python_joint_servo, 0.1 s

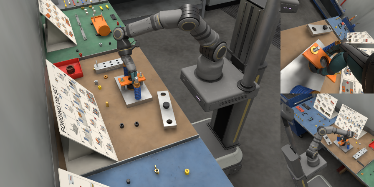R joints -17 34 -46 91 57 88 -135, 476 -29 79, 7 -1 -100, -2 100 -1, 50, tips 13 7 105, 20 70 106, 6 70 105. Torso joints 521. Base. Camera 692 847 825, -20 -70 -69, -94 33 -5
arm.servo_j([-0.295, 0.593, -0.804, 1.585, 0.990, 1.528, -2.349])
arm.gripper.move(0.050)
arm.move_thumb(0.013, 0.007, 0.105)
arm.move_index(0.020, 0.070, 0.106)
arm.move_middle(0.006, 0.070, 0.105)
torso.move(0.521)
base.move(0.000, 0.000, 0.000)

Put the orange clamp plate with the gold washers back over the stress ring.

arm.servo_j([-0.295, 0.590, -0.802, 1.598, 0.992, 1.516, -2.363])
arm.gripper.move(0.035)
arm.move_thumb(0.014, 0.033, 0.101)
arm.move_index(0.019, 0.058, 0.105)
arm.move_middle(0.006, 0.057, 0.102)
